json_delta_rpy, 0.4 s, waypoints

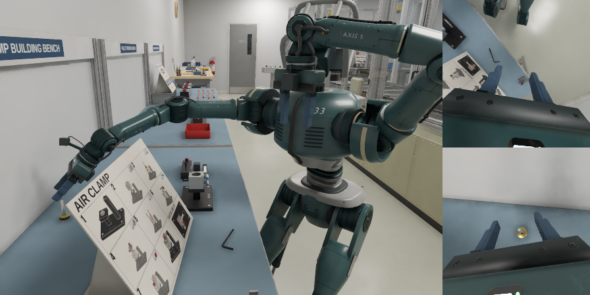R 734 -438 96, 67 -25 -71, -35 -94 0, 70. L 330 124 351, 0 0 -100, 0 100 0, 56. Base. Camera 977 551 517, -65 -70 -30, -73 68 0

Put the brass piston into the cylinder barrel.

{"right": {"position": {"x": -6.9, "y": 1.8, "z": -6.5}, "grip": 0.32}, "left": {"position": {"x": 0.0, "y": 0.1, "z": 0.0}}, "base": {"forward": 0.0, "left": -0.1, "turn_left": 0.0}}
